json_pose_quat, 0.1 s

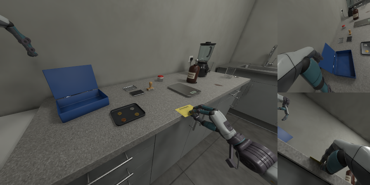R 742 -174 914, 68 67 -30, 21 21 95, 0, tips 22 48 153, 30 67 155, 6 67 155. L 507 583 1229, 0 0 -100, -100 0 0, 119, tips 21 14 152, 30 -130 154, 6 -130 154. Head 14 27. Camera 268 23 1254, 86 22 -45, 25 -97 0
{"right": {"position": [0.742, -0.174, 0.914], "rotation": [0.232, 0.310, 0.743, 0.545], "gripper": 0.000, "thumb": [0.022, 0.048, 0.153], "index": [0.030, 0.067, 0.155], "middle": [0.006, 0.067, 0.155]}, "left": {"position": [0.507, 0.583, 1.229], "rotation": [0.000, -0.707, 0.707, 0.000], "gripper": 0.119, "thumb": [0.021, 0.014, 0.152], "index": [0.030, -0.130, 0.154], "middle": [0.006, -0.130, 0.154]}, "head": [0.251, 0.469]}

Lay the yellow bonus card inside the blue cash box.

{"right": {"position": [0.742, -0.174, 0.918], "rotation": [0.229, 0.312, 0.745, 0.543], "thumb": [0.023, 0.060, 0.150], "index": [0.030, 0.061, 0.152], "middle": [0.006, 0.064, 0.153]}, "left": {"position": [0.507, 0.583, 1.228]}}
